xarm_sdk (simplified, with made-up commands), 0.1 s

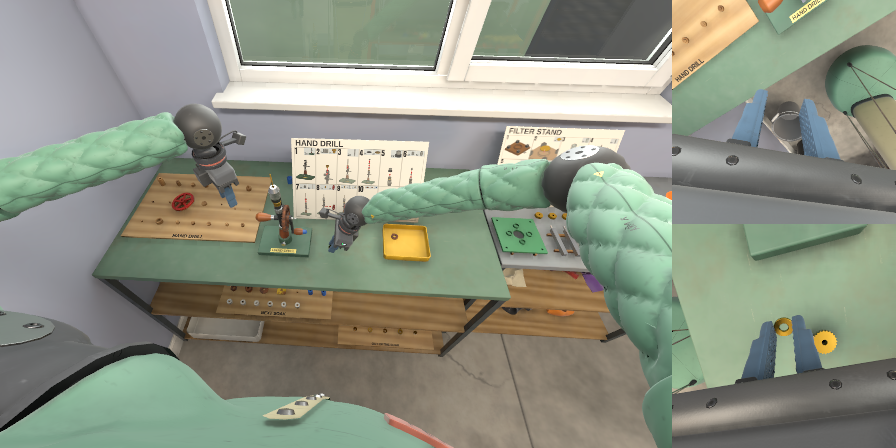R 674 176 52, -7 37 -92, 98 20 0, 18. L 570 426 336, 0 0 -100, -56 -83 0, 34. Base. Camera 137 26 896, 59 15 -79, 25 -97 0
right.set_servo_cartesian([673.7, 176.4, 51.8, 179.8, -22.4, 101.4])
right.set_gripper_position(138)
left.set_servo_cartesian([569.7, 425.6, 336.4, -180.0, 0.1, -34.1])
left.set_gripper_position(263)
base.move(0.0, 0.0, 0.0)

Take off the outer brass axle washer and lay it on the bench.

right.set_servo_cartesian([671.4, 163.9, 40.0, 179.8, -12.4, 101.4])
right.set_gripper_position(104)
left.set_servo_cartesian([569.7, 425.4, 336.6, -180.0, 0.0, -34.1])
base.move(0.0, 0.1, 0.0)
